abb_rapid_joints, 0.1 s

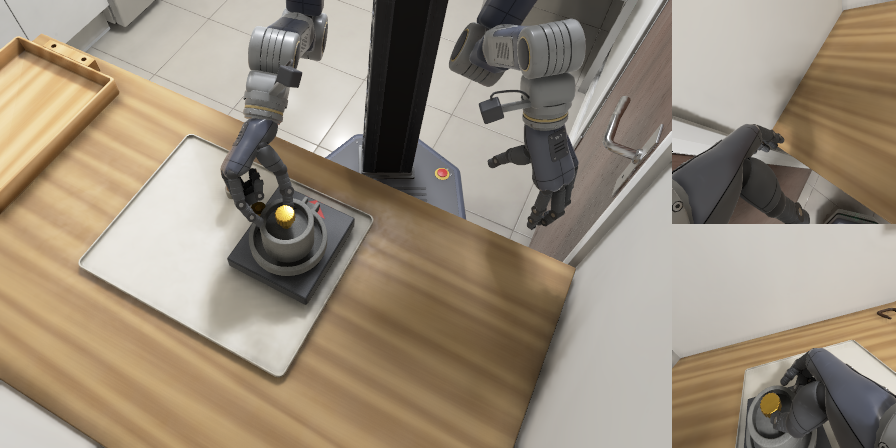R joints 33 9 -25 114 -1 -66 66, 536 -260 128, 60 41 -69, 56 -83 0, 24, tips 10 18 124, 15 69 125, 7 44 75, -10 40 66, -22 39 59. L joints -39 37 31 100 -33 -108 28, 486 121 115, -15 -18 -97, -82 -52 22, 96, tips 15 11 123, 21 -104 125, 4 -104 126, -13 -105 122, -28 -103 103. Torso joints 642. Base. Camera 966 -159 834, -50 0 -87, -1 100 1
T_ROB_R: MoveAbsJ [32.7,8.5,-24.8,114.3,-1.3,-65.6,66.1], vmax, fine, tool0;
T_ROB_R: g_MoveTo 24.1;
T_ROB_R: Set_thumb [10.2,17.5,124.2];
T_ROB_R: Set_index [14.9,69.4,125.3];
T_ROB_R: Set_middle [6.6,43.9,74.7];
T_ROB_R: Set_ring [-10.0,40.2,65.7];
T_ROB_R: Set_little [-21.6,38.6,59.1];
T_ROB_L: MoveAbsJ [-39.4,36.5,30.6,100.5,-33.1,-107.8,27.5], vmax, fine, tool0;
T_ROB_L: g_MoveTo 96.0;
T_ROB_L: Set_thumb [15.1,10.6,123.2];
T_ROB_L: Set_index [21.3,-103.9,124.8];
T_ROB_L: Set_middle [4.1,-104.0,125.7];
T_ROB_L: Set_ring [-12.6,-104.6,122.0];
T_ROB_L: Set_little [-28.2,-103.1,102.9];
Set_torso [642.1];
Set_base [0.0,0.0,0.0];

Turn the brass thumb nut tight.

T_ROB_R: MoveAbsJ [29.6,10.2,-26.6,112.2,-1.5,-64.9,67.7], vmax, fine, tool0;
T_ROB_R: g_MoveTo 18.1;
T_ROB_R: Set_thumb [15.3,23.4,124.6];
T_ROB_R: Set_index [14.9,70.0,125.6];
T_ROB_R: Set_middle [6.6,44.1,74.8];
T_ROB_R: Set_ring [-10.0,40.2,65.6];
T_ROB_R: Set_little [-21.4,38.6,59.1];
T_ROB_L: MoveAbsJ [-39.3,36.6,30.6,100.3,-33.1,-107.8,27.5], vmax, fine, tool0;
T_ROB_L: Set_thumb [15.0,10.0,124.1];
T_ROB_L: Set_index [21.3,-103.8,125.2];
T_ROB_L: Set_middle [4.1,-103.8,125.7];
T_ROB_L: Set_ring [-12.7,-104.4,122.0];
T_ROB_L: Set_little [-28.2,-103.4,103.2];
